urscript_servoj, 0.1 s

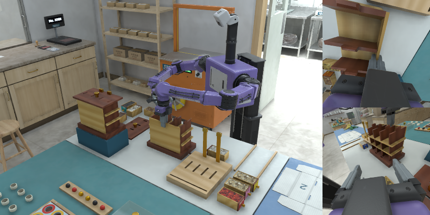R joints 46 68 124 112 -22 -59 -61, 458 -115 171, 3 96 -29, 100 -3 0, 94. L joints 99 36 87 80 59 114 -54, 581 179 183, 0 0 -100, 87 50 0, 5. Torso joints 715. Base. Camera 1122 1537 1009, -32 -84 -44, -93 38 -3
servoj([0.7988, 1.1808, 2.1656, 1.9519, -0.3905, -1.0284, -1.0719]) # right
rq_move(1) # right
servoj([1.7231, 0.6200, 1.5212, 1.3877, 1.0269, 1.9973, -0.9392]) # left
rq_move(241) # left
set_torso([0.715])
set_base([0.000, 0.000, 0.0000])

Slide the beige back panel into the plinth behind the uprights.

rq_move(0) # right
servoj([1.7229, 0.6240, 1.5216, 1.3949, 1.0268, 1.9972, -0.9359]) # left
rq_move(200) # left
set_base([0.000, 0.000, 0.0001])
